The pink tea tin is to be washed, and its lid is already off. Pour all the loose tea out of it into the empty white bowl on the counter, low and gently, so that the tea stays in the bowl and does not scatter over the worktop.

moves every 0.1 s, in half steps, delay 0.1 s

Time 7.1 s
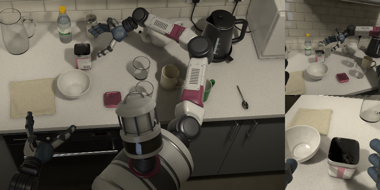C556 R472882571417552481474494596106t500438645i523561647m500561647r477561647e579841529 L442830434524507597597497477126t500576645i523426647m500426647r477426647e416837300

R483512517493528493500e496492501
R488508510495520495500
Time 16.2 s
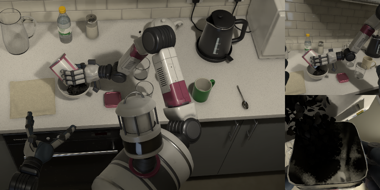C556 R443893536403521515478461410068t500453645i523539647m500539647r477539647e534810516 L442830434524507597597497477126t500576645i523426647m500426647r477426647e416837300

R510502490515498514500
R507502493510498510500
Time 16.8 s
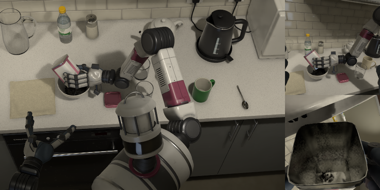C556 R445893535402510515483468407068t500453645i523539647m500539647r477539647e533814518 L442830434524507597597497477126t500576645i523426647m500426647r477426647e416837300

hold
hold
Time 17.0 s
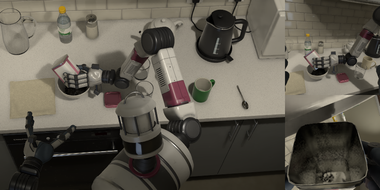C556 R445893535402510515483468407068t500453645i523539647m500539647r477539647e533814518 L442829434524507597597497477126t500576645i523426647m500426647r477426647e416837300

hold
hold
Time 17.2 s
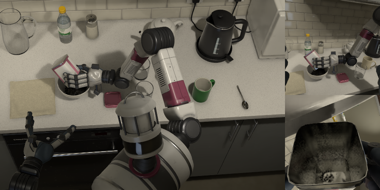C556 R445893535402510515483468407068t500453645i523539647m500539647r477539647e533814518 L442830434524507597597497477126t500576645i523426647m500426647r477426647e416837300

hold
R500498500492502499500
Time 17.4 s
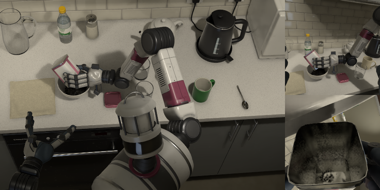C556 R445893535402510515483468407068t500453645i523539647m500539647r477539647e533814518 L442830434524507597597497477126t500576645i523426647m500426647r477426647e416837300

R500496500484506501500
R500496500474510501500
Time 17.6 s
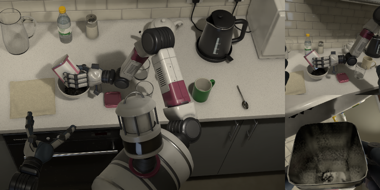C556 R445893535402511516481462409068t500453645i523539647m500539647r477539647e534814518 L442830434524507597597497477126t500576645i523426647m500426647r477426647e416837300

R500496502467512500500
R503496506463512499500
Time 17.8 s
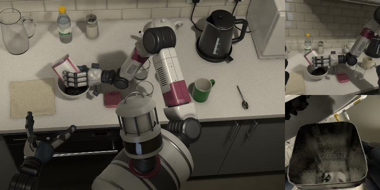C556 R445893535402513518478454414068t500453645i523539647m500539647r477539647e535814518 L442829434524507597597497477126t500576645i523426647m500426647r477426647e416837300

R503496508463512499500
R503496508464512501500
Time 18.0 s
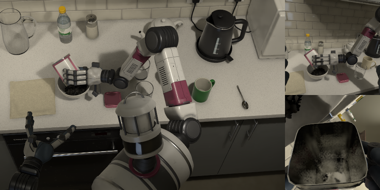C556 R445892536404516521473441424068t500453645i523539647m500539647r477539647e538812518 L442829434524507597597497477126t500576645i523426647m500426647r477426647e416837300

R502496510464512501500
R502496512461514499500
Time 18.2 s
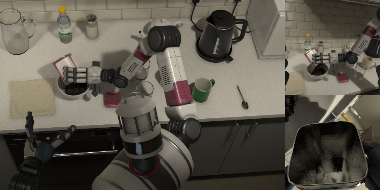C556 R445892537405519523470431434068t500453645i523539647m500539647r477539647e541812519 L442830434524507597597497476126t500576645i523426647m500426647r477426647e416837300

R504496513461514499500
R504496513464512501500e534500508
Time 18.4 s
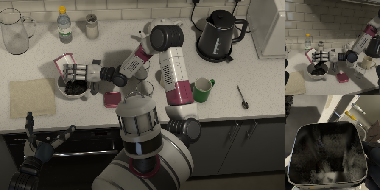C556 R446892538406522525467424444068t500453645i523539647m500539647r477539647e542811519 L442830434524507597597497476126t500576645i523426647m500426647r477426647e416837300

R505496517464512501500
R506498519463512499500
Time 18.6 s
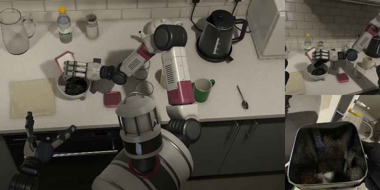C556 R446891540407526526465416459068t500453645i523539647m500539647r477539647e547812520 L442829434524507597597497476126t500576645i523426647m500426647r477426647e416837300

R505498517463512499500
R506496519464514501500
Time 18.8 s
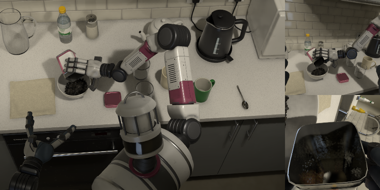C556 R447891542408530526463411473068t500453645i523539647m500539647r477539647e550812520 L442830434524507597597497476126t500576645i523426647m500426647r477426647e416837300

R506496521464514501500
R506498521464512501500
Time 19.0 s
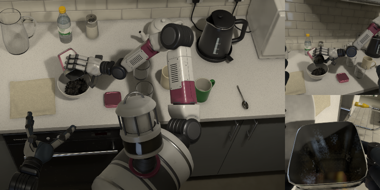C556 R447891544410534526462408488068t500453645i523539647m500539647r477539647e553812521 L442830434524507597597497476126t500576645i523426647m500426647r477426647e416837300

R506500521463512499500
R506500523463512499500
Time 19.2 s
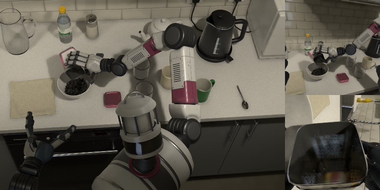C556 R448891547411538525462408502068t500453645i523539647m500539647r477539647e556814522 L442830434524507597597497477126t500576645i523426647m500426647r477426647e416837300

R507498525464512501500
R509500525464514501500
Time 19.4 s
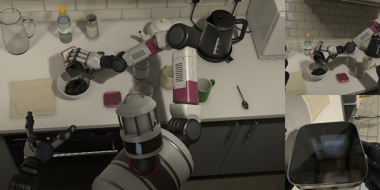C556 R449891549412541524462409516068t500453645i523539647m500539647r477539647e560816523 L442830434524507597597497477126t500576645i523426647m500426647r477426647e416837300

R509500525464514501500
R506500523464512501500
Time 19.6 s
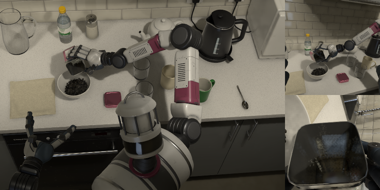C556 R450891552413544523463412531068t500453645i523539647m500539647r477539647e563818524 L442829434524507597597497477126t500576645i523426647m500426647r477426647e416837300

R507500525464512501500
R507502525463512499500
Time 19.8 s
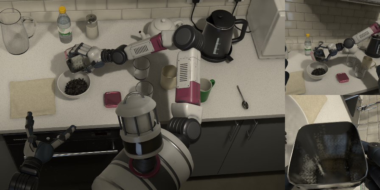C556 R450891554414546521465416541068t500453645i523539647m500539647r477539647e564820525 L442830434524507597597497477126t500576645i523426647m500426647r477426647e416837300

R507504525463512499500
R507504525464514501500
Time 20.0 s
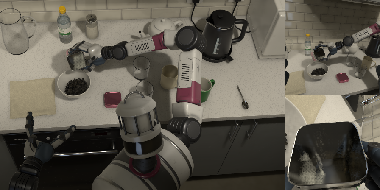C556 R451892557415550517467425557068t500453645i523539647m500539647r477539647e567824526 L442829434524507597597497477126t500576645i523426647m500426647r477426647e416837300

R509504525464514501500
R508504523464512501500
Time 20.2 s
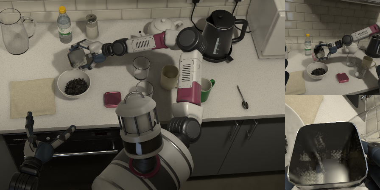C556 R452892560416552515470433568068t500453645i523539647m500539647r477539647e568827527 L442830434524507597597497477126t500576645i523426647m500426647r477426647e416837300

R506504523464512501500
R506508523464514501500
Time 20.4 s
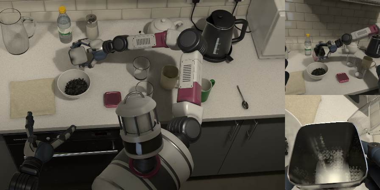C556 R453893562417554511474443578068t500453645i523539647m500539647r477539647e569830528 L442829434524507597597497477126t500576645i523426647m500426647r477426647e416837300

R506508523462514501500
R506508521464512501500
